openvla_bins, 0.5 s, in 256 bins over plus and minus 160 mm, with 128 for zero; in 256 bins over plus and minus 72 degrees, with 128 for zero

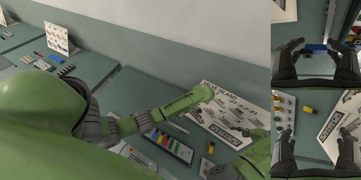R 560 283 530, 0 57 82, 23 -80 55, 126, tips 18 -74 147, 18 74 147, -18 74 147, -18 -74 147. L 274 139 675, -15 49 86, -52 70 -49, 62, tips 18 39 146, 18 -39 147, -18 -41 147, -18 41 147. Base. Camera 768, 0 -57 -82

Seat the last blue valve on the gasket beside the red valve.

128 128 128 128 128 128 255 128 128 128 128 128 128 128 128 128 128 128 128 128 128 128 128 128 128 127 128 128 128 128 128 128 128 129 128 128 127 127 112 121 128
